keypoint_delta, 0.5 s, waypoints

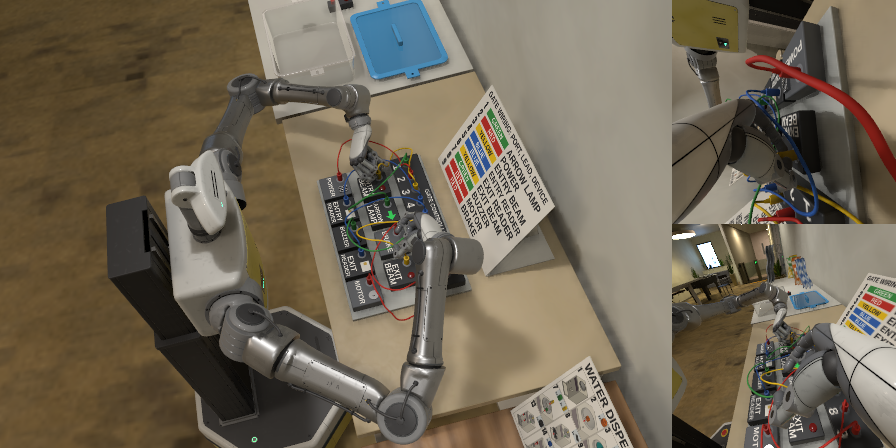R -25 1327 824, -70 71 12, 17 0 98, 17, tips 16 27 122, 17 75 124, 7 47 80, -11 43 72. L -65 1523 1172, 60 71 -38, 53 0 85, 0, tips 18 -40 122, 19 -63 123, 7 -48 69, -11 -45 61. Base. Camera 2399, -10 83 55, 99 13 0

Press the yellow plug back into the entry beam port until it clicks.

R500501500500500495501500504t500500500i500500500m500500500r500500500 L500508500t502478489i505523486m500500500r500499500 B500501500
